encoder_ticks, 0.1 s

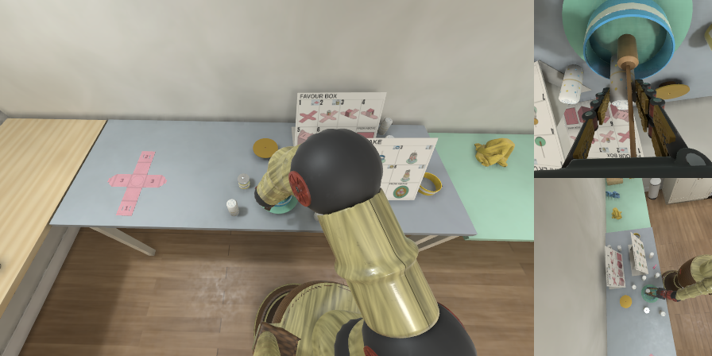R joints -46 12 42 106 72 -33 -29, 524 309 974, 69 -3 -73, 5 100 0, 43. Torso joints 303. Base. Camera 40 219 1779, 49 17 -85, 33 -94 0
1522,2187,2522,3251,2865,1672,1722,43,303,0,0,2048

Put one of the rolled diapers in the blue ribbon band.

1522,2188,2522,3250,2865,1672,1721,57,303,0,0,2048
